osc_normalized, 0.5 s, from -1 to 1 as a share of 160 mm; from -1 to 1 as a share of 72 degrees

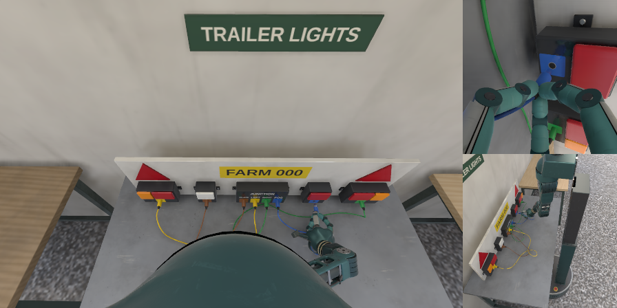R 413 -328 63, 90 -18 -39, 24 -56 80, 4, tips 0 -11 153, 7 4 151, -11 6 153. Base. Camera 103 4 900, 58 3 -81, 5 -100 0

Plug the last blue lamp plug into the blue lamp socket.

[0.070, -0.001, 0.001, 0.004, 0.000, 0.017, 1.00, 0.000, 0.000, 0.000, 0.000, 0.000, 0.000, 0.000, 0.000, 0.000, 0.000, 0.000, 0.000]
